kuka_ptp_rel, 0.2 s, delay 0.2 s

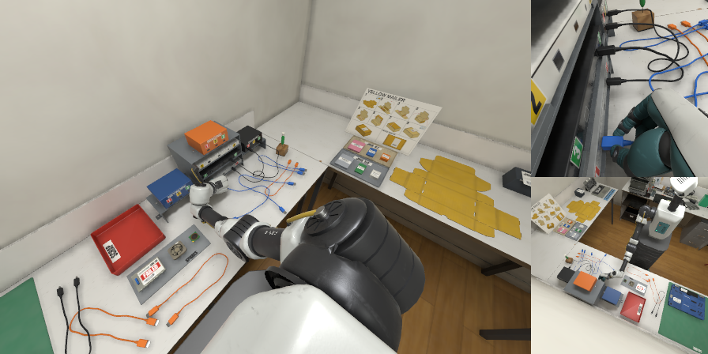R joints 32 0 38 -57 -57 152, 612 -351 54, 67 -16 -72, -30 -95 -6, 0, tips 11 41 123, 15 63 127, 7 45 62, -10 43 56, -22 42 51. Torso joints 448. Base. Head -50 48. Camera 39 -64 749, 43 -51 -74, -77 -64 0

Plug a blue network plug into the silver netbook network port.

PTP_REL {A1 0.24, A2 0.04, A3 -0.63, A4 -0.18, A5 0.24, A6 0.38}
